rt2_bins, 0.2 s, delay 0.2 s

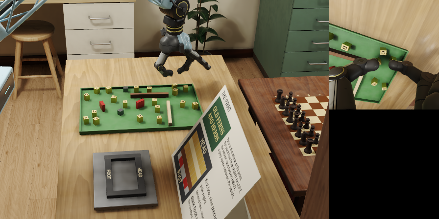R 714 467 78, 6 3 -100, 89 45 6, 18, tips 0 -22 158, 30 124 157, 0 19 160, -30 124 157. Camera 698 -1245 1030, -1 84 -55, 100 3 3

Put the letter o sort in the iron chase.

0 128 128 125 128 128 127 224 128 128 128 128 128 128 128 128 128 128 128 128
